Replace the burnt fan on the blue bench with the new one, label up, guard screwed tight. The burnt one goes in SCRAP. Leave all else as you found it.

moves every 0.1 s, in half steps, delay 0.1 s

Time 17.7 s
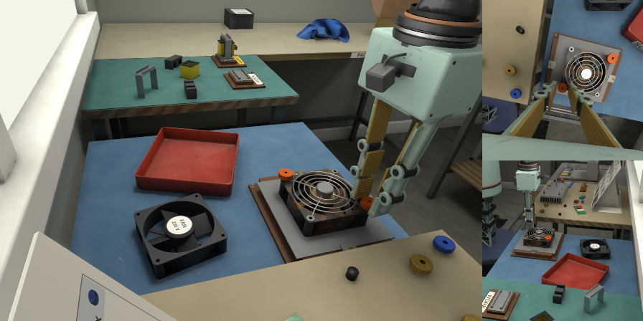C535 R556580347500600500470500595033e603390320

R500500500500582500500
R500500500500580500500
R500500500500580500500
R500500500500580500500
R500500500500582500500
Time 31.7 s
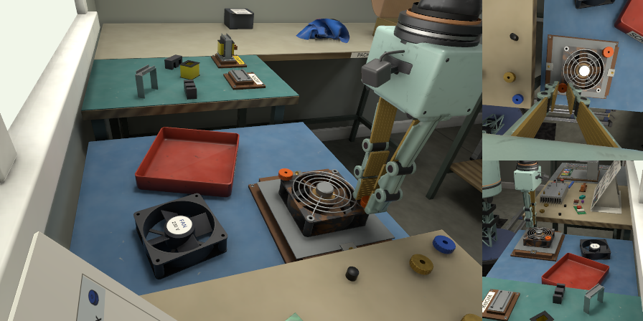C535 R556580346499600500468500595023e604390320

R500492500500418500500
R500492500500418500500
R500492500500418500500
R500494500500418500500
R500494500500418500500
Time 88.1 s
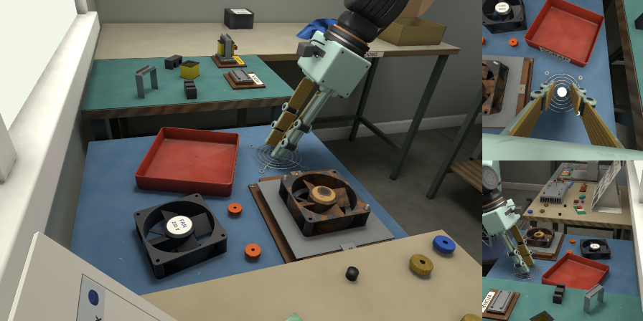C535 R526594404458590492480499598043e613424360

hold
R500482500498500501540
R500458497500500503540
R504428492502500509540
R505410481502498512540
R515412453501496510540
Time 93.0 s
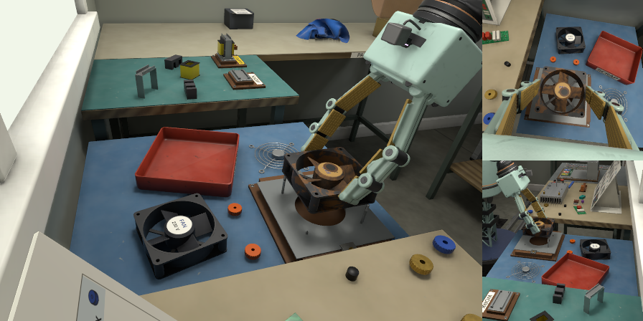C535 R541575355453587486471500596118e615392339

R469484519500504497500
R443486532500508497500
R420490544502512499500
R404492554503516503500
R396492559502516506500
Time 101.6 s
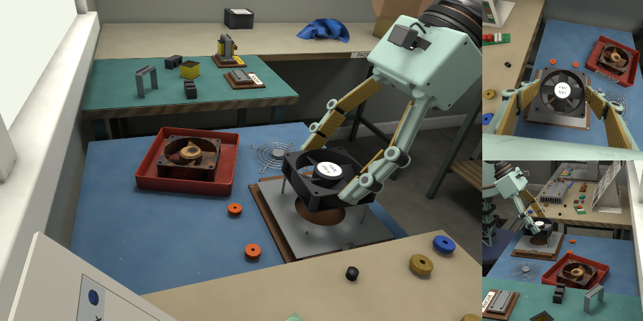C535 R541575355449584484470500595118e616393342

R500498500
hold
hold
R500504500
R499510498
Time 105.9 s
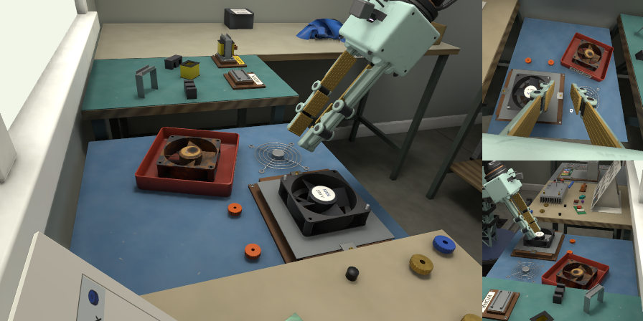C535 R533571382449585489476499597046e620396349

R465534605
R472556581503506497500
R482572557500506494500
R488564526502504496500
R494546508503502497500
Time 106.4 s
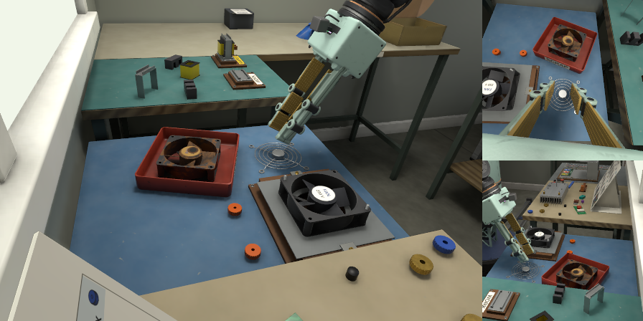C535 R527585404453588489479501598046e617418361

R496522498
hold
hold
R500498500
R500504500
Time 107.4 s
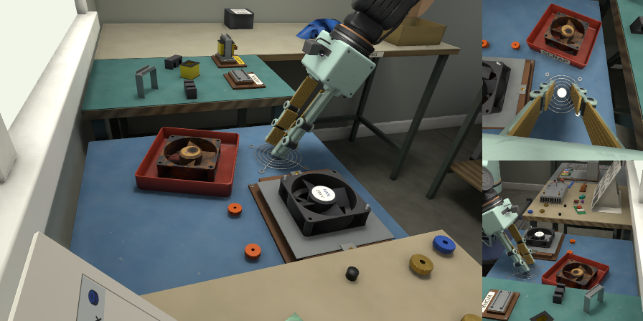C535 R526593404453588491480500598046e615424361

R500506500
R500502500500500500490
R500502500500500500476
hold
hold
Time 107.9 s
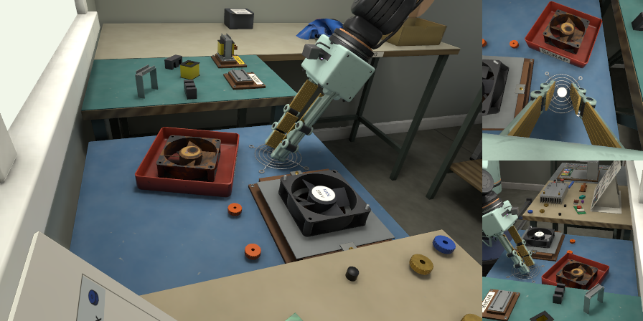C535 R526595404453588491481500598038e615425362

hold
hold
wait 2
R500484500
R500466500
R500446500
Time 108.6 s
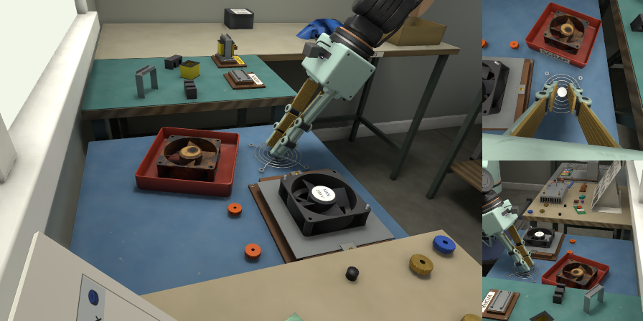C535 R526592404453588491481500598028e615424362

R500440497501498502500
R503430485502498506500
R508426469502498509500
R518436441501498504500
R526454416500496500500
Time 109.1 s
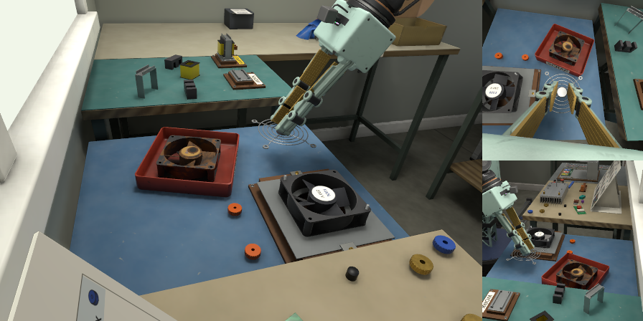C535 R528573397449586493480496598028e620404355

R530476399497494497500
R532490392495492494500
R532500389494490492500
R532506389494490492500
R529512397495492494500
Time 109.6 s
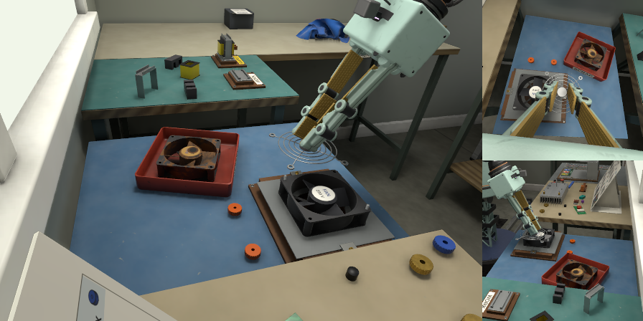C535 R536570369452587490475497597028e618391342

R526518410495492494500
R518526438
R511528467
R504518486
hold
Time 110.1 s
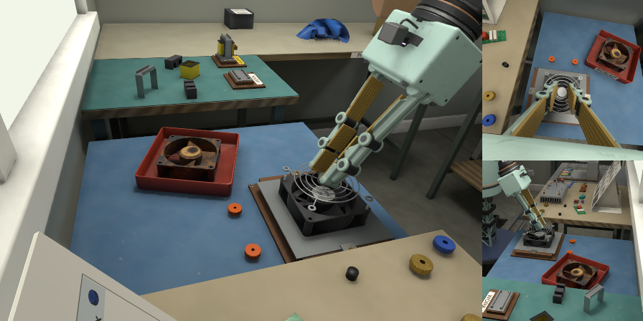C535 R540575355454588487472500596028e615391338

hold
hold
R500508500
R500514500500498500500
R498516501
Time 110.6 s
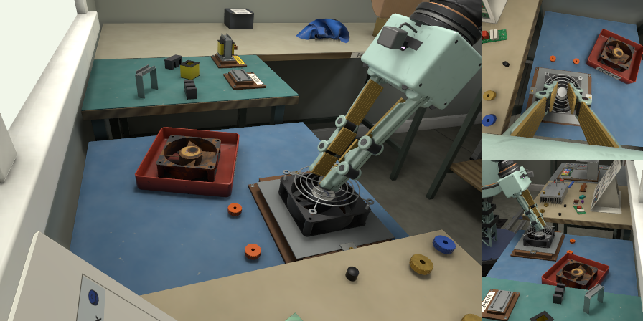C535 R540576355455588487472500596028e614392338

R498512501
R500510500
R500510500
hold
hold
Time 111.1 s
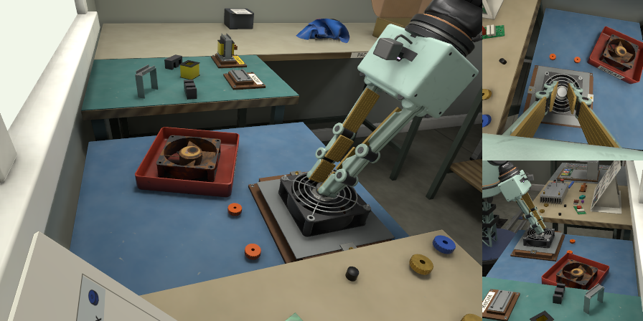C535 R540579355455588486471500596028e613395340

hold
R500498500500500500516
R502496499
hold
R500498500
hold
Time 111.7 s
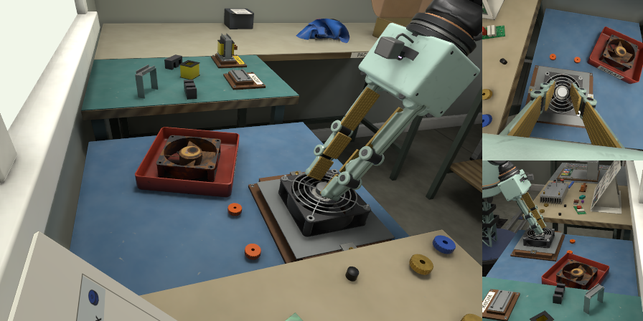C535 R540579355455588486471500596044e613395340

hold
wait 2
R500484500500502500497
R500470500499502498500
R496468495498504494500
R491480492497506490500
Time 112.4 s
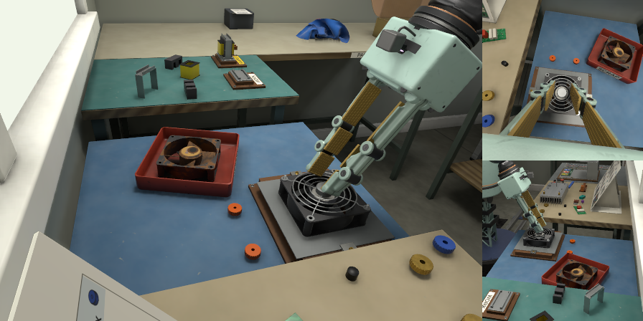C535 R540576355454588486472500596042e614392339

R480490483496510485500
R468494477496516485500
R456498469498522486500
R451498463500524487500
R447498458498526491500
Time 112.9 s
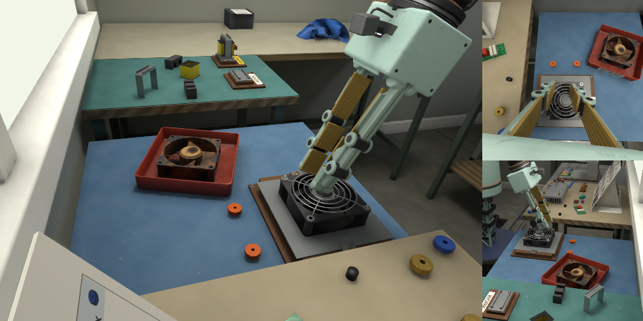C535 R533573350463592488484507599041e610390330

R447500458496528493500
R449502462496526493500
R453506466494524492500
R456512469492522491500
R463518471491522489500
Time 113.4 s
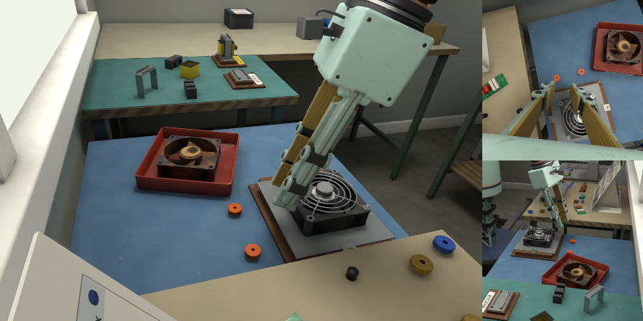C535 R520573340469595492508511599041e600392317

R467522473491522486500
R473528481493524482500
R477534482496524480500
R483538486499522477500
R488544492505522478500
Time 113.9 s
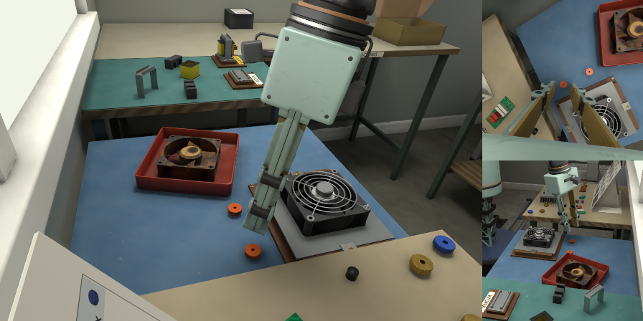C535 R511580333483598491531514594041e591403312

R493548495509522477500
R497538497511518483500
R499524498512512490500
R500510500
hold
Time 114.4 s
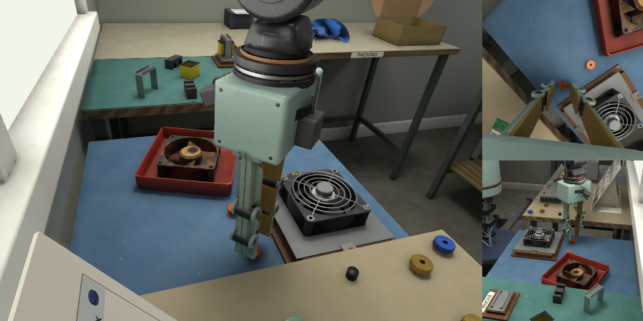C535 R509590332500600499549501587041e582417305

R501500502
hold
hold
hold
R500508500502486499500
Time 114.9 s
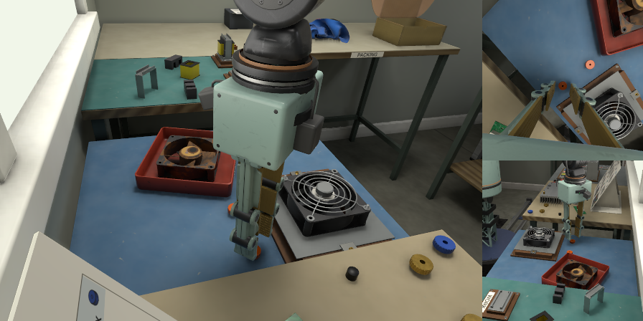C535 R510590332500600500548500587041e582416305

R500516500502468499500
R502524499500452500500
R502528499500442500500
R500526500500448500500
R500518500500464500473
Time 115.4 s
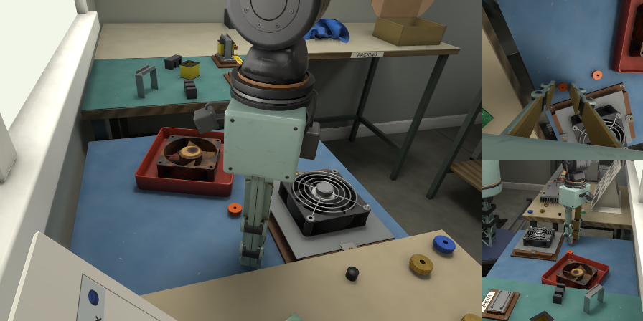C535 R510596332501600500509500600041e580421306

R500506500501482502500
hold
R500500500500500500500
hold
hold
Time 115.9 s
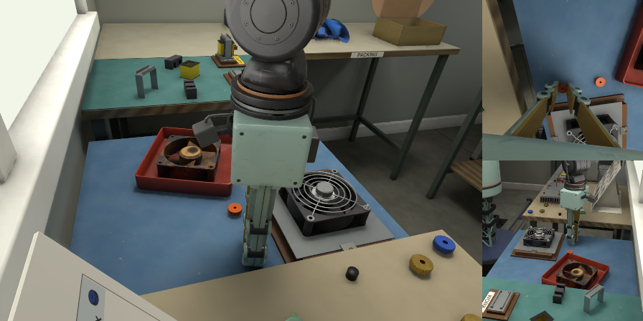C535 R510597332500600501500499600024e580421306

hold
hold
R500482500
R500462500500498500500
R500450500500490500500
R500452500500478500500
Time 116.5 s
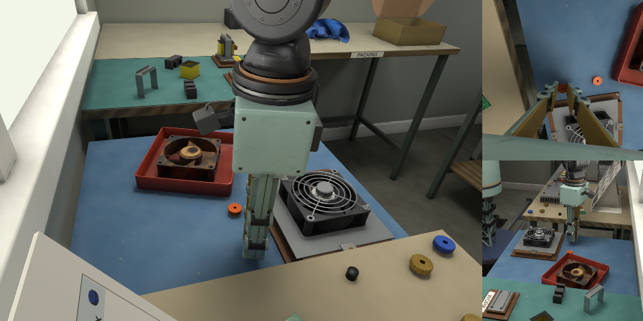C535 R510591332500600501499499600023e581418305

R504444502502456499500
R514436504502436499500
R525442508500426497500
R535452510500424497500
R543462514499422496500
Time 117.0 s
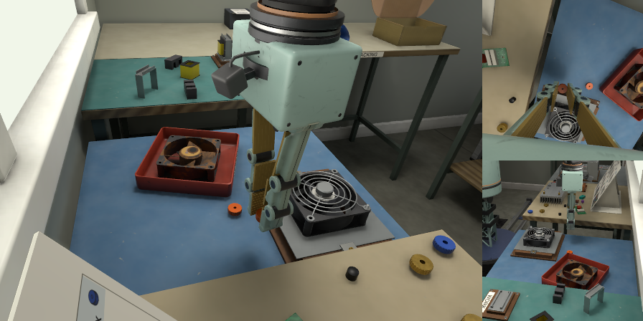C535 R513577333499600502449498586023e587405304

R552470519499422496500
R561480519499424496500
R566486520499426498500
R572494523500426497500
R576498525500424497500
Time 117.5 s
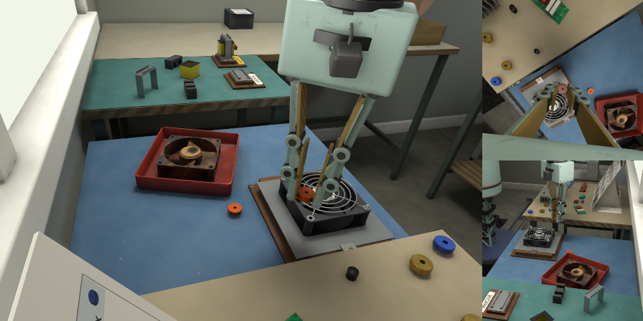C535 R531570339498600501403498524023e597391309

R573502522500426497500
R571504522500430497500
R566508520499428496500
R564512520499428496500
R553520516499432496500
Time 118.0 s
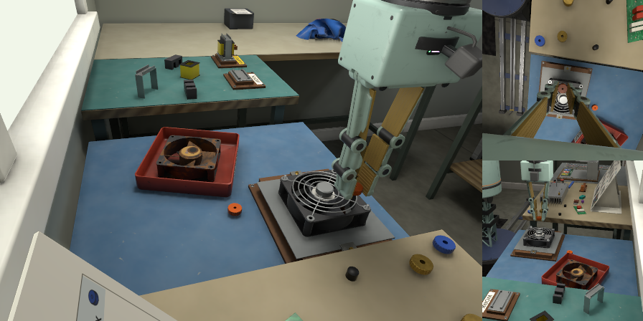C535 R548572344498600500407498463023e603386315

R543528514499434496500
R526528509500448497500
R511522504502468499500
R503510500503486500500
hold
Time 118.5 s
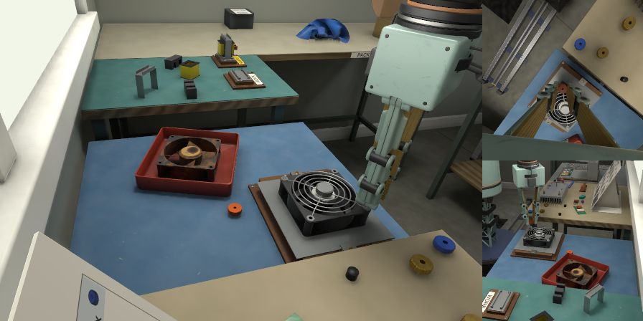C535 R556578346500600500433500426023e604388320

hold
hold
R500508500499500498500
R500514500
R498516501
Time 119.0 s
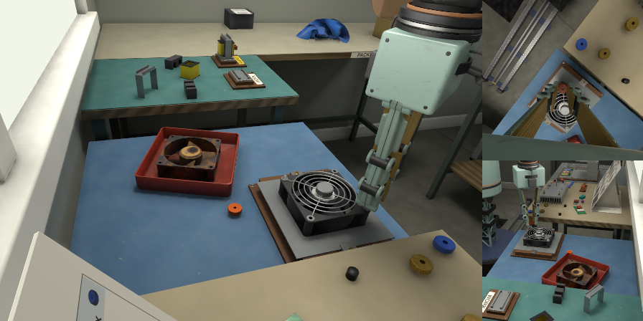C535 R556579346500600500433500425023e604389320

R500512500
hold
hold
hold
R500502500500502500506
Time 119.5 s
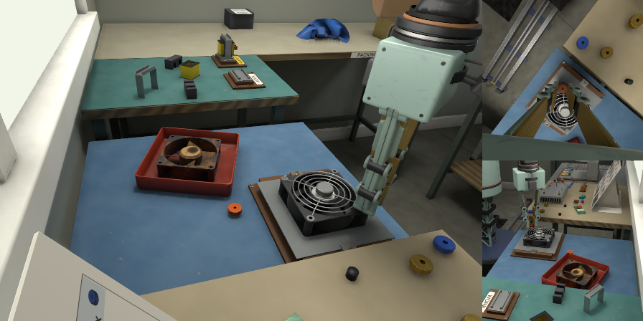C535 R556581346500600500433500426023e603391320

R500502500500510500500
R500502500500536500500
R500502500500564500500
R500502500499580498500
R499502498499582498500
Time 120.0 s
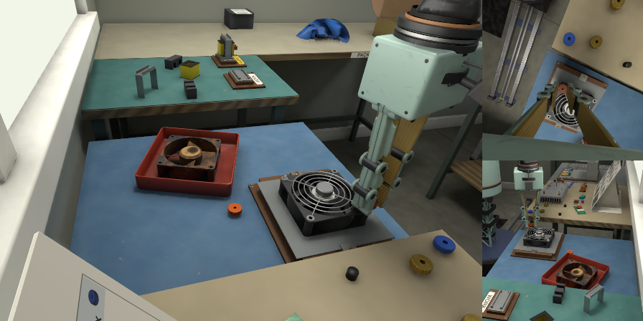C535 R556581346499600500413500451024e603391320

R500502500500582500500
R500502500502582499500
R500502500499582498500
R499502498499582498500
R500502500500582500500
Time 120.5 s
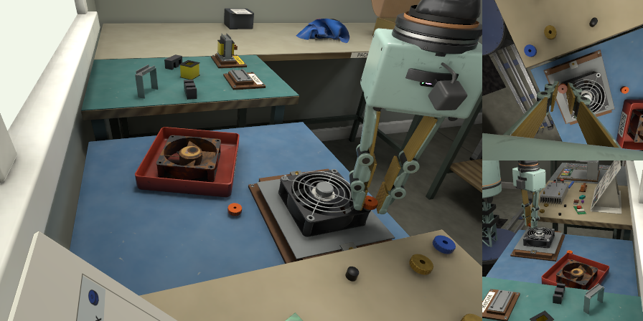C535 R556581346500600500404500527024e603391320

R500502500500580500500
R500502500498580501500
R500502500500582500500
R500502500502582499500
R500502500500582500500
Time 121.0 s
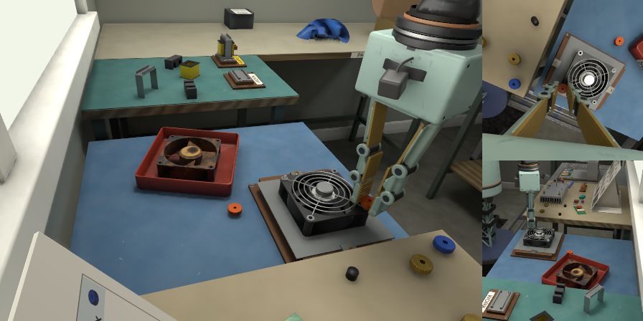C535 R556581346500600501449499586023e603391320

R500502500498582501500
R502502499498582501500
R502502499500580500500
R502500499500580500500
R502500499499582498500
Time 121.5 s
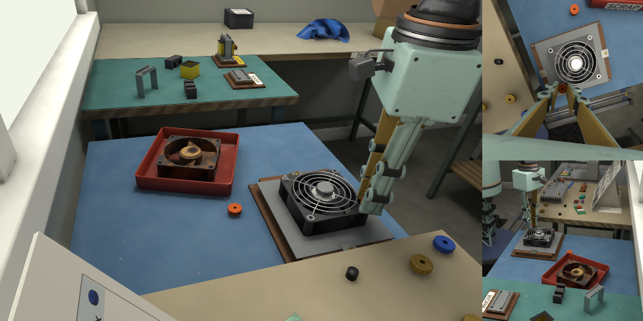C535 R556581346500600501523499597023e603391320

R502500499499582498500
R502500499500582500500
R502500499500582500500
R502500499500582500500
R502500499499580498500
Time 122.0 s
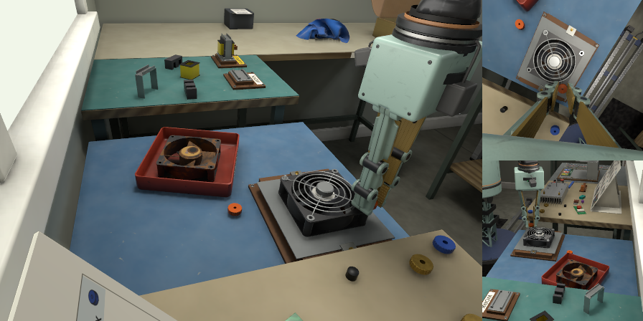C535 R556581347500600501588500547023e603391320

R500502497500580500500
R500502497500582500500
R499502498498582501500
R500500500497582500500
R500500500498582501500
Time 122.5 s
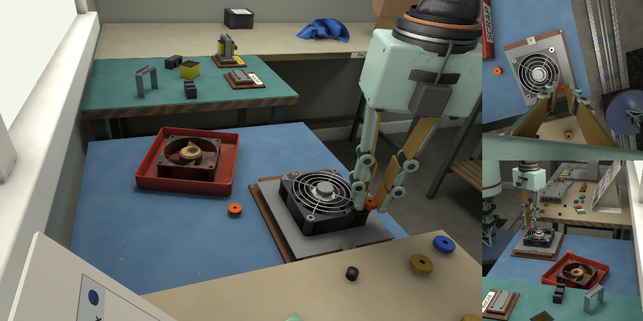C535 R556581347500600501598500480023e603391320

R499500498500582500500
R499500498500580500500
R499500498500582500500
R499500498500582500500
R499500498498580501500
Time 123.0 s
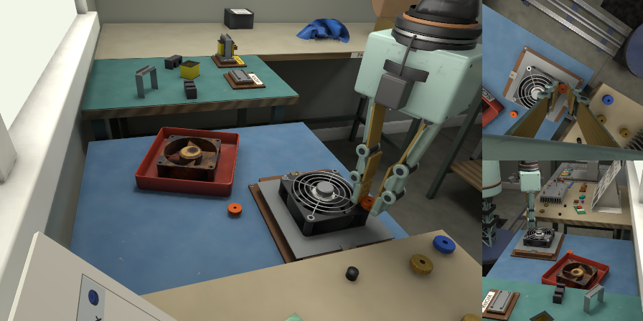C535 R556581346501600501556500417023e603391320

R499500498498580501500
R500500500500580500500
R500500500502580499500
R499500498500580500500
R499500498498556501500
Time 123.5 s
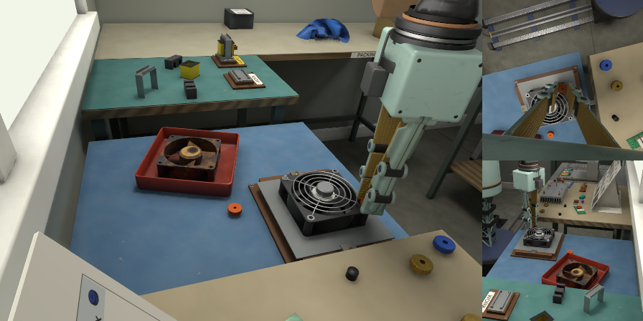C535 R556581346501600500476501403023e603391320

R500500500498524501500
hold
R500500500500500500500
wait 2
R499500498500498500510
R499498498500490500500
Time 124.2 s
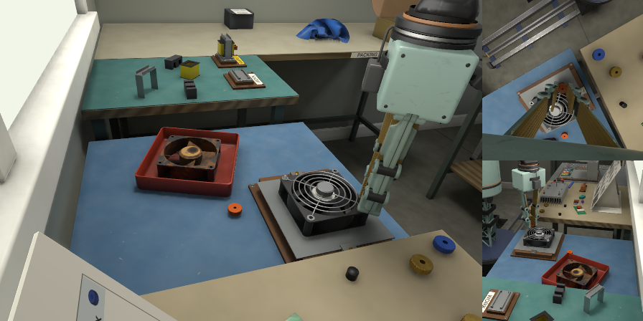C535 R556581346500600500466500406023e603391320

R500498500500462500500
R500498500500434500500
R500500500500422500500
R500500500500420500500
R500500500500418500500
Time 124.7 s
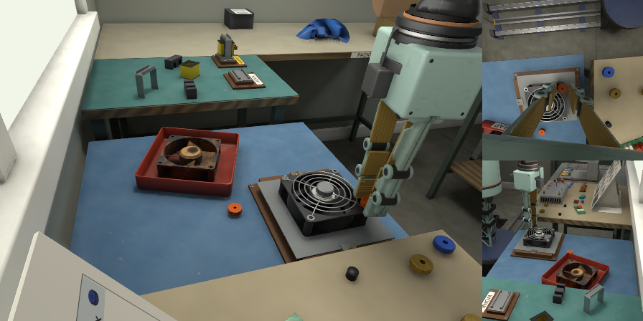C535 R556581346500600500515500401033e603391320

R500500500500418500500
R500500500500418500500
R500500500500420500500
R500500500499420498500
R500500500499420498500
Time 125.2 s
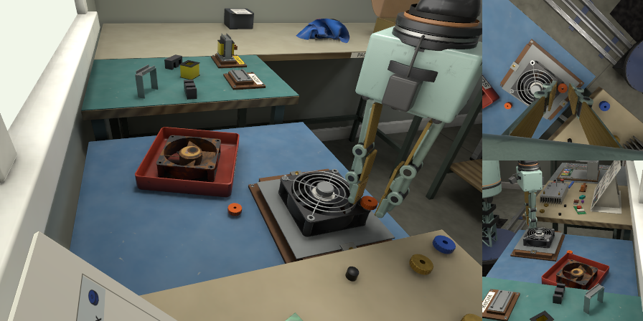C535 R556581346500600500579500439033e603391320

R500500500500418500500
R500500500500418500500
R500500500500418500500
R500500500500420500500
R500500500500420500500
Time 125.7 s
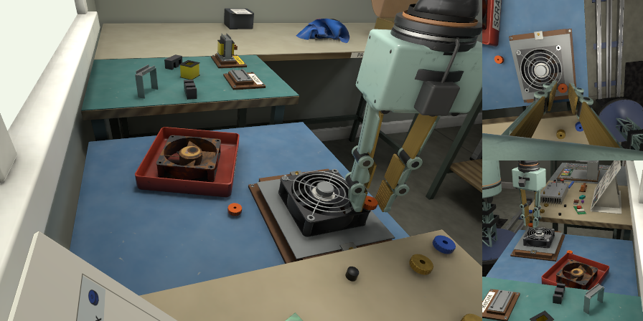C535 R556581346500600500599500512033e603391320

R500500500500420500500
R500500500500418500500
R500500500500418500500
R500500500500420500500
R500500500500420500500
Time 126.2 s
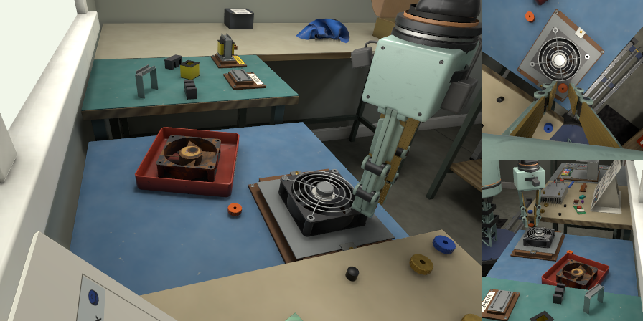C535 R556581346500600500563500577033e603391320

R500500500500418500500
R500500500500418500500
R500500500499420498500
R500500500499420498500
R500500500500420500500
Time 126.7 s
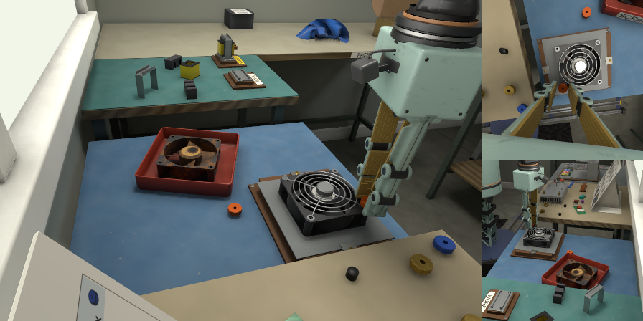C535 R556580346501600500484500599033e603391320

R500500500500418500500
R500500500500418500500
R500502500500418500500
R500500500500420500500
R500500500500420500500
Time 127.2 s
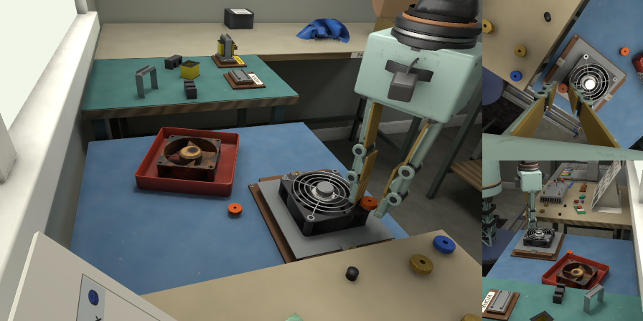C535 R556581346501600500425500566033e603391320

R500500500500418500500
R500500500500418500500
R500500500500420500500
R500500500500420500500
R500500500500418500500
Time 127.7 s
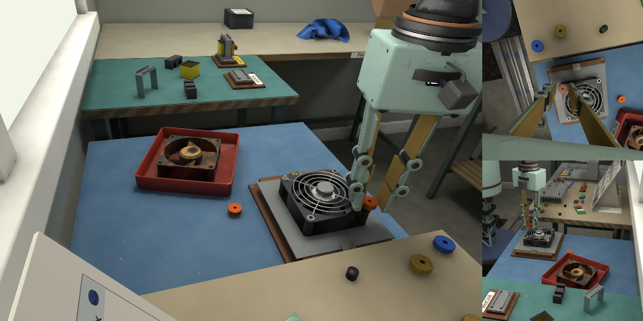C535 R556581346500600500400500495033e603391320

R500500500500420500500
R500502500500420500500
R500502500499420498486
R502502499499444498500
R500502500500480500500
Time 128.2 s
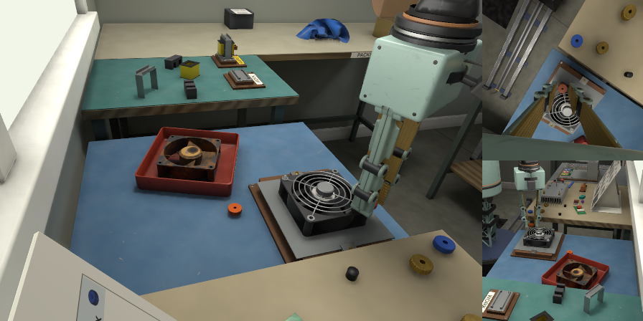C535 R556581346500600500430501429033e603391320

R500502500500524500500
R500500500500560500500
R500500500500578500500
R500500500500582500500
R500500500500582500500
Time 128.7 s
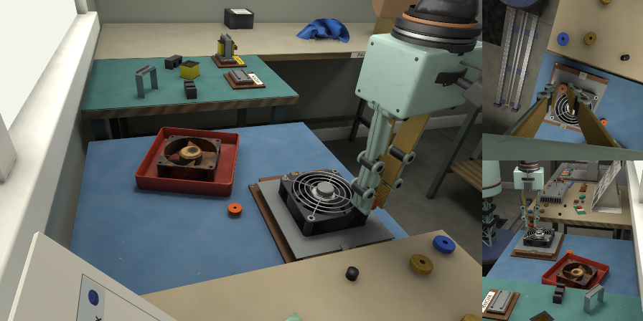C535 R556581346501600500408501462024e603391320

R500500500500582500500
R500500500500582500500
R500500500501582502500
R500500500501580502500
R500500500500580500500
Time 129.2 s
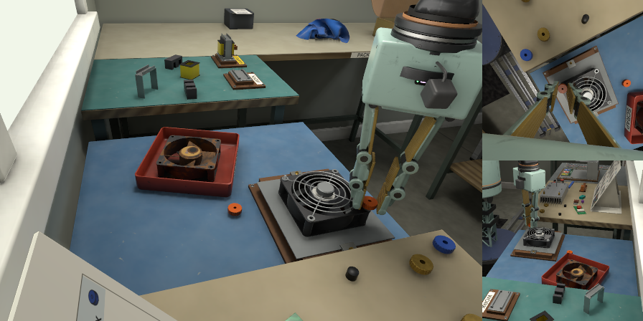C535 R556581346500600501407500537024e603391320

R500500500500582500500
R500500500500582500500
R500500500500580500500
R500500500498580501500
R502500499500582500500
